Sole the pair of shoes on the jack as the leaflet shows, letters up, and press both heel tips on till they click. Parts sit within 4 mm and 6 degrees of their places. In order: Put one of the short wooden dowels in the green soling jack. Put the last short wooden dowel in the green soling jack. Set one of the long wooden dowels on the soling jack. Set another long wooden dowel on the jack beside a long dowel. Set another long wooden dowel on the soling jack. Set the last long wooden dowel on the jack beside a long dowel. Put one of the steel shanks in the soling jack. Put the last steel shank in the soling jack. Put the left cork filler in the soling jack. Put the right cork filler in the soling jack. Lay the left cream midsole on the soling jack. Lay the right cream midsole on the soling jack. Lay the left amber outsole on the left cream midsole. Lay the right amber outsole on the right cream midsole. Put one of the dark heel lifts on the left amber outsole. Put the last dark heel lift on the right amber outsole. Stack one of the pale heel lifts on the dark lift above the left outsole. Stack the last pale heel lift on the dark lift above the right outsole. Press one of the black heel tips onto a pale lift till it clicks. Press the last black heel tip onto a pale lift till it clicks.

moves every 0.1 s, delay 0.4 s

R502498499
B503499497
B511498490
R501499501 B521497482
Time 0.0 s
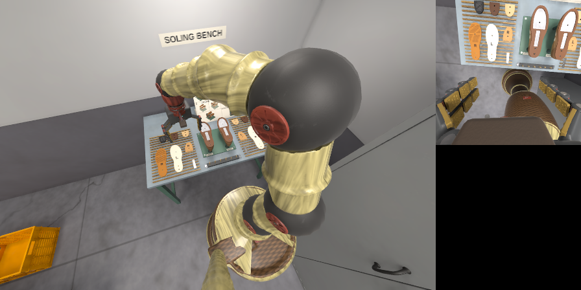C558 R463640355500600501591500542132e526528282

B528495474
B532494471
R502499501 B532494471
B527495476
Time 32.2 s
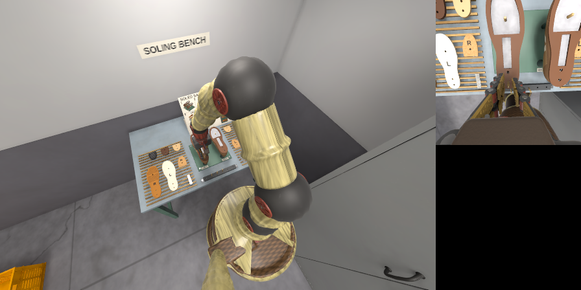C558 R481694357500600501591500541018e515540304

R518535471
R513544479
R508546487
R505543493
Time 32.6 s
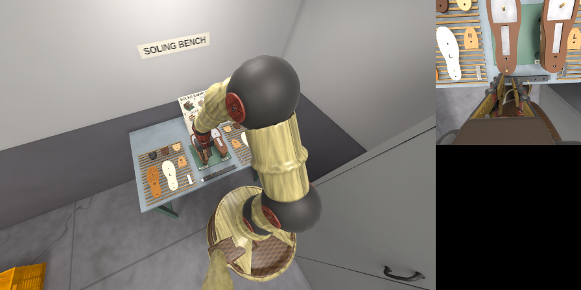C558 R485690349499600501591500541018e520537296

R503533496
R503523498
R502512499
hold
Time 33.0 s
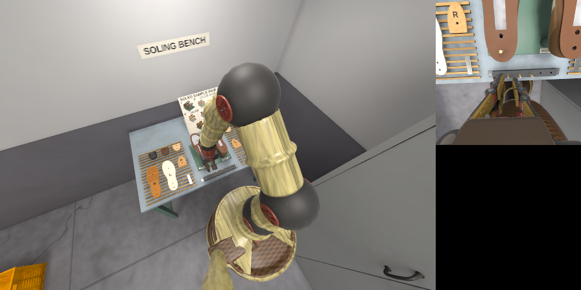C558 R490707341500600501591500541018e514543304

hold
hold
hold
R500504499
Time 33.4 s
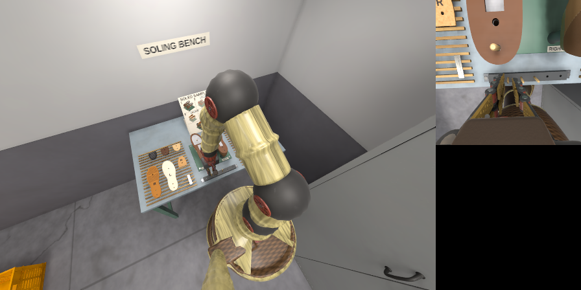C558 R491719339500600501591500541018e510550311

R500509499
R501513499
R501513499
R501512499
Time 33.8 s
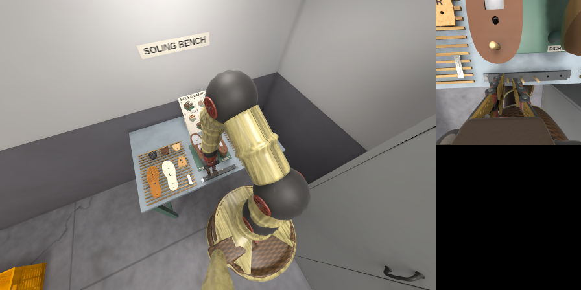C558 R491719339499600501591500541018e510550311

R501509499
hold
hold
hold
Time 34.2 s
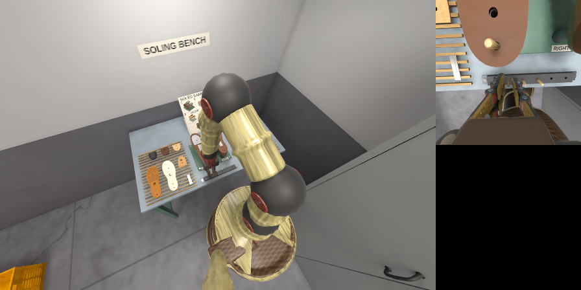C558 R491724339500600501591500541018e507554315

R502499500
R501499500500500500482
R501499500
hold
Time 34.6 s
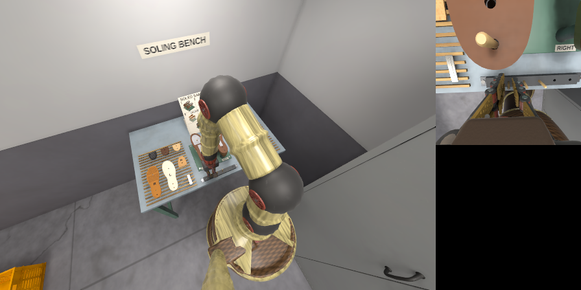C558 R491727339500600501591500541018e506556316

hold
hold
hold
hold
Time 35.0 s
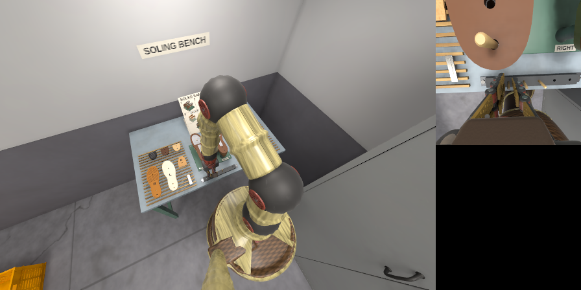C558 R491727339500600501591500541018e506557316

hold
hold
hold
R501497499
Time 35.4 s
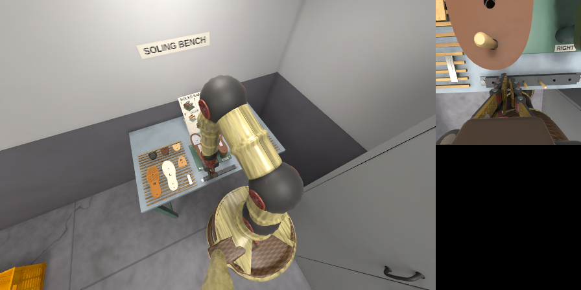C558 R491727339500600501591500541005e506557317

R501491499
R501483500
R501471500
R501461500
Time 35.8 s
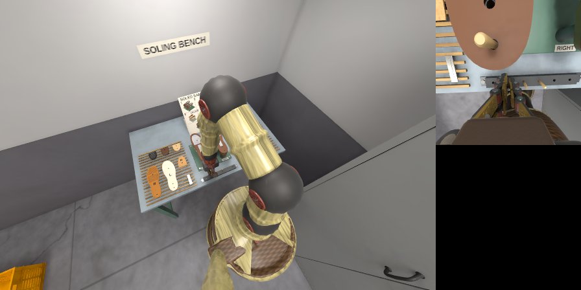C558 R491727339500600501591500541004e506557316

R500452502
R499448504
R496446508
R494447513
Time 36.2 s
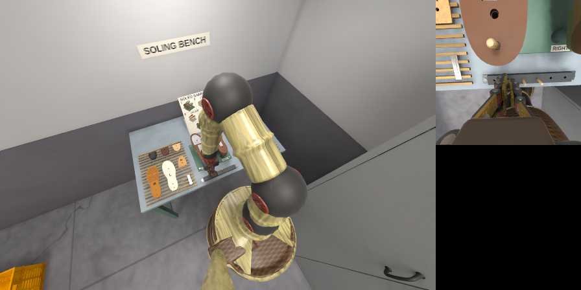C558 R491720339499600501591500541004e509552312

R490451520
R486458527
R481473536
R478489541
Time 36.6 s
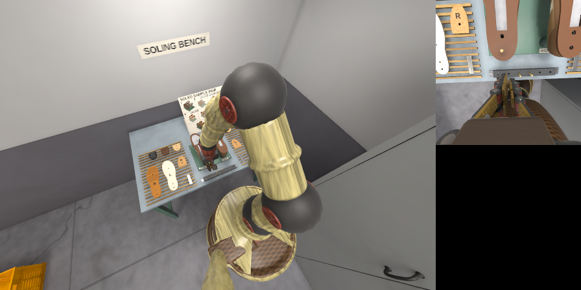C558 R490700341499600502591500541004e518539298

R481507536
R487517527
R495519513
R499515504
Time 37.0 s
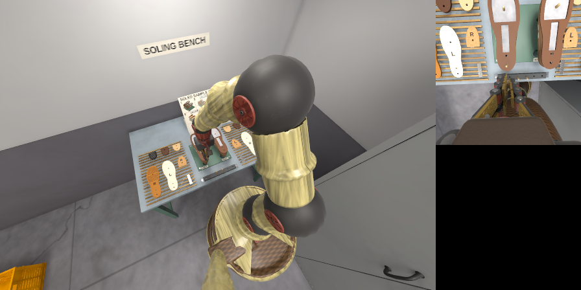C558 R484683352500600501591500541004e521535295

R501507499
R502502499
hold
hold
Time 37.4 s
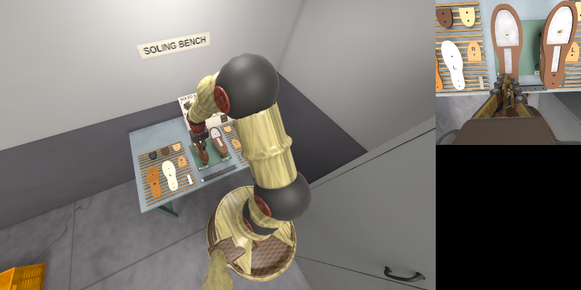C558 R478689363500600500591500541004e515540304

hold
hold
R501498499
hold
